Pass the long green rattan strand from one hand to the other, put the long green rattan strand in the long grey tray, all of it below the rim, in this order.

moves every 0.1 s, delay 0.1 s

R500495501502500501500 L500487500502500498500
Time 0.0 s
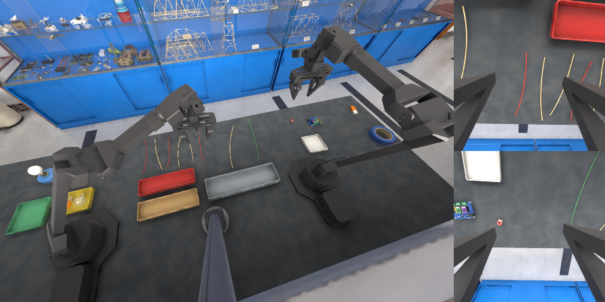C557 R574600379501600498404500473066 L471622339498600498403498474066

R496499497502501501500
R490505492502502501492
R480516482502504500500
R469526473502505500495
R462533467502505500500
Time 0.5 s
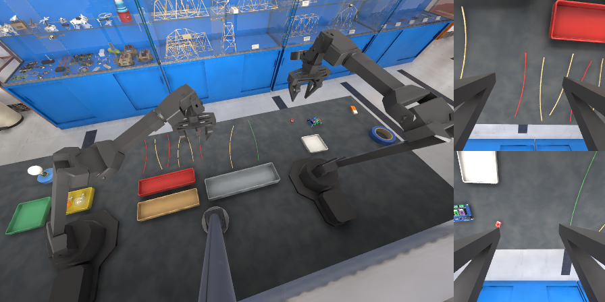C557 R572603377501600499403500476058 L471622339498600498403497474066

R460537464501506501495
R461538463501506501500
R462539463502507501495 L501488501
R462541464502507501500
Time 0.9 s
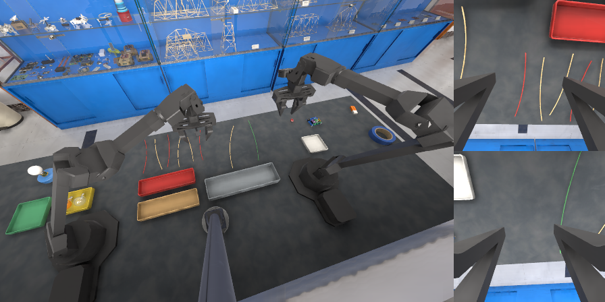C557 R559615366501600498401501484048 L471622339498600498403497474066

R462543467502506501495
R465547471501506501500
R470551475500506500496
R475553478500507500500
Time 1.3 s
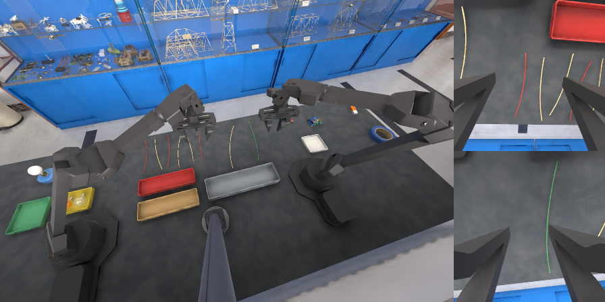C557 R547629356501600499400501493038 L471622339498600498403497474066

R479555480500507500500
R484549484501506501500
R489540489501504501500
R494527494501503501500
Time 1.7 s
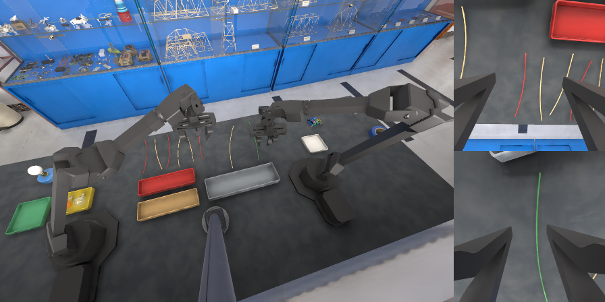C557 R540646349501600499400501501034 L471622339498600498403497474066

R497515497500502500497
hold
R499501499
hold
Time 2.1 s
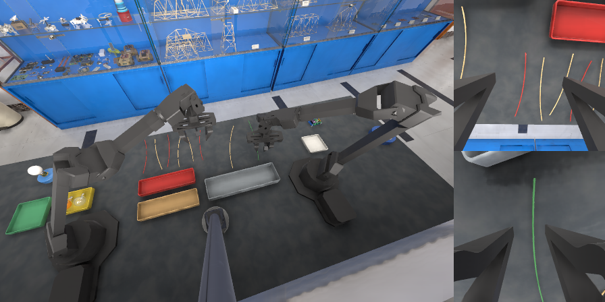C557 R539653348501600499400501503031 L471622339498600498403497474066

hold
R497508500501501501495
R496516500501502501489
R495523501501503502500
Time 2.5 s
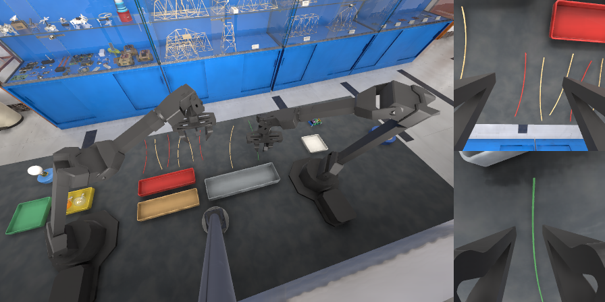C557 R539654348501600499400501504022 L471622339498600498403497474066

R496525500501504502500
R497522500
R498516500501503501500
hold
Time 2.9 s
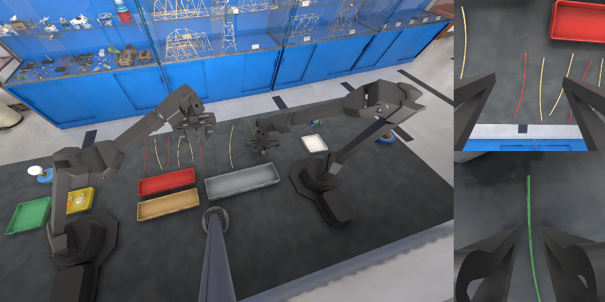C557 R538662348500600500400500508020 L471622339498600498403497474066

R499504499501501501497
hold
hold
R498503499500500501482
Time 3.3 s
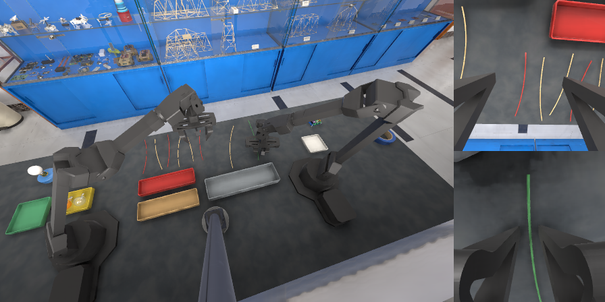C557 R538663348500600501400500509019 L471622339498600498403497474066

hold
hold
R495503500500500501500
hold
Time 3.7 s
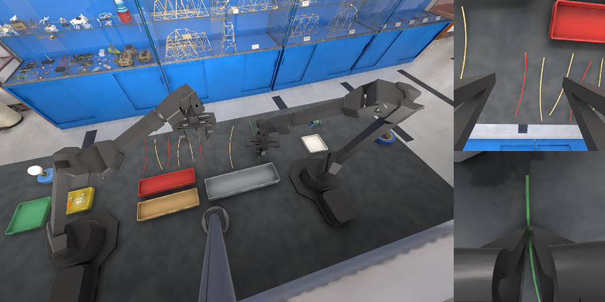C557 R539663348500600501400500509002 L471622339498600498403497474066

hold
R497496498 L501487500503504496500
R497488497 L501486498504508494495
R497476496500494501500 L501484494506515492500
R495464497501488502500 L501477491508519489492
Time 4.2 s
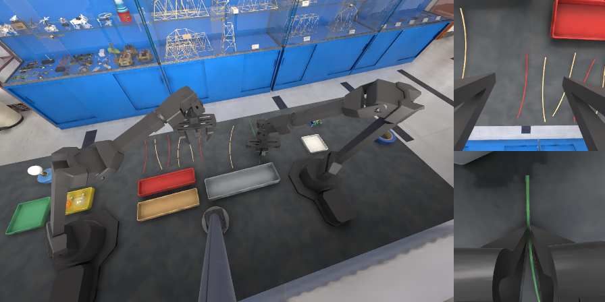C557 R540662347501600500400501509001 L471624339499600499402498479062

R492458498501478503500 L502475489509522487500
R491459497501471503500 L504475487509524486497
R491461496501466503500 L505476486509524487500
R491462495501465503500 L505477486509524487497
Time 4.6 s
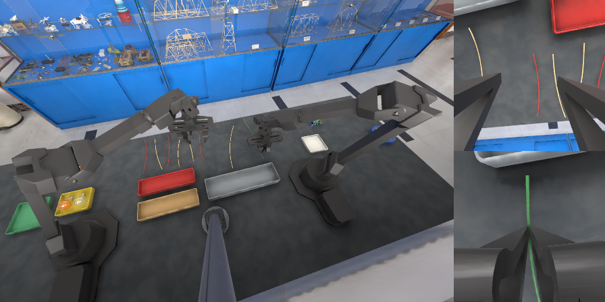C557 R540652346502600499401502484001 L471622337510599504401510504055

R490465493501464503500 L505478486508524487500
R490467492501464503500 L504478486508524487497
R489471490501464503500 L504478487508524487500
R489473488501464503500 L505479487509524487497
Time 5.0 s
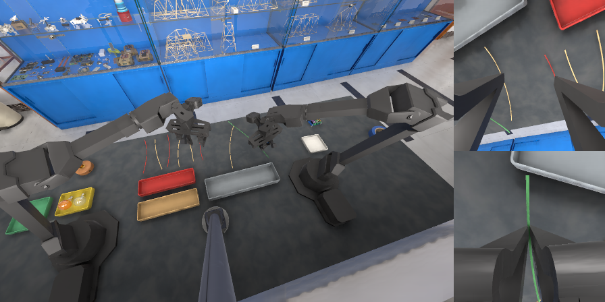C557 R538644343502600499415501447001 L473620333522597506407519531049

R490476488501464503500 L505479488509523486500
R490478488501463504500 L505480489508523486497
R491481488501463504500 L504480489508523487500
R491483488501464504500 L504480490508523487497
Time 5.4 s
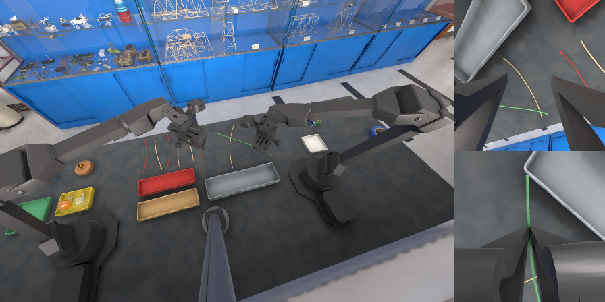C557 R537639339502600499444500417001 L475619329534594505422526557043

R491486489500464503500 L505480490508523487500
R491487490500464503500 L505481489508522487497
R491489492500465503500 L505482490508522487500
R492490493501467503500 L505482491507520487500
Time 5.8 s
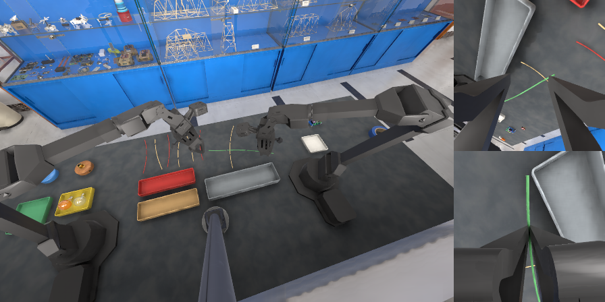C557 R536637336502600499482499402001 L477618325545589500444528578037

R493490495501473503500 L505483493506516489500
R494491497501480503500 L503483496505511491500
R494491499501488503500
L500483499503503495500
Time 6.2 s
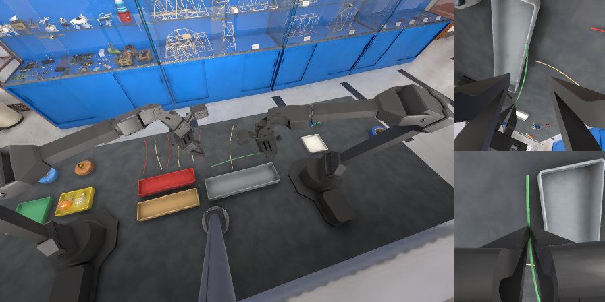C557 R536637334503600499510498401001 L478618323552586495461529588037

hold
hold
L507493499502500497497
L516503498502499498495
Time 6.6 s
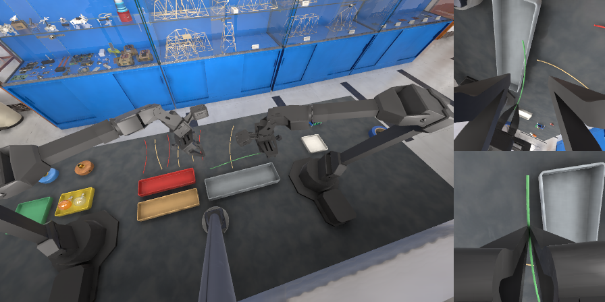C557 R536637334503600499512498401001 L479617323552585494463529588037

L526517496
L534530494500498499500
L536533494500498499500
L534531497500498499500
